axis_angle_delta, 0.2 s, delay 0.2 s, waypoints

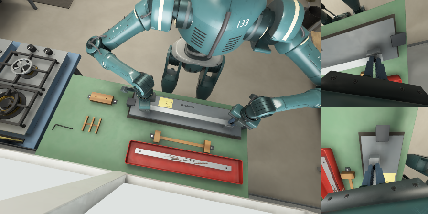R 347 -231 96, 0 0 -100, -98 -20 0, 9. L 353 199 97, 1 -1 -100, 49 87 0, 8. Base. Camera 599 -154 770, -36 -1 -93, -17 98 6

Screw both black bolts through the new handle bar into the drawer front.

right position: 0.0 -0.1 -0.2; rotation: -0.01 0.00 1.00 31.5; gripper: 1.5
left position: 0.0 -0.1 -0.2; rotation: -0.01 0.02 1.00 31.3; gripper: 1.4
base: 0.0 0.1 0.0
